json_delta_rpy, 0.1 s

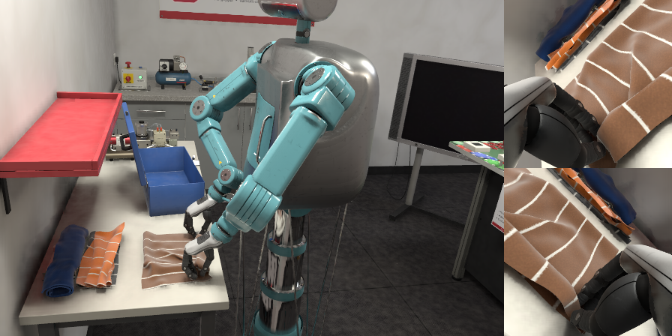R 276 -106 19, 1 0 -100, 100 -3 1, 7, tips 15 35 123, 20 56 126, 4 57 126. L 295 112 20, 1 0 -100, -100 3 -1, 6, tips 15 -34 123, 22 -55 126, 4 -55 125. Base. Camera 405 1156 768, -21 -90 -37, -98 20 6

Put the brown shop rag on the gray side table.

{"right": {"position": {"x": -0.2, "y": -1.5, "z": 0.1}, "grip": 0.52, "index": {"index_x": 1.8, "index_y": 0.7, "index_z": -1.1}, "middle": {"middle_x": 0.3, "middle_y": -2.2, "middle_z": -2.5}}, "left": {"position": {"x": 0.1, "y": 1.4, "z": -0.5}, "grip": 0.50, "thumb": {"thumb_x": 0.2, "thumb_y": 1.2, "thumb_z": -0.6}}}
